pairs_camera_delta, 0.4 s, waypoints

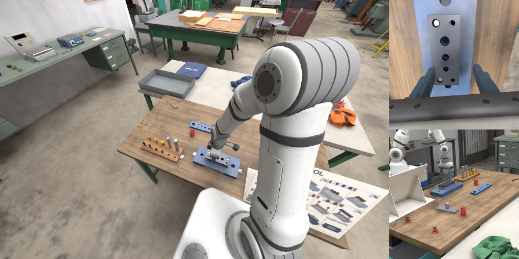R 112 147 727, 1 62 78, -30 75 -59, 65. Base. Camera 767, 0 -62 -78

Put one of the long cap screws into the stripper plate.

position x=-128 y=+29 z=-27 rotation rx=-0.1 ry=-15.9 rz=-19.7 grip=-36 | base forward=+0 left=+0 turn_left=+0.0
